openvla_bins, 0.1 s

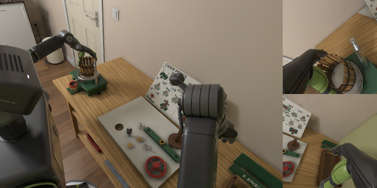R 174 127 478, -12 73 67, 90 -21 39, 96, tips 15 -12 123, 21 106 124, 4 106 125, -13 107 122, -28 104 102. L -370 -220 1153, -12 73 67, -73 39 -57, 96, tips 16 14 122, 21 -111 121, 4 -111 124, -13 -108 122, -28 -104 103. Base. Camera 856, 12 -73 -67

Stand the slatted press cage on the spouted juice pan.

128 128 128 128 128 128 255 128 128 128 128 128 128 128 128 128 128 128 128 128 128 128 128 129 128 126 128 130 250 128 128 128 128 128 128 128 128 128 128 128 128 128 128 128 128 128 128
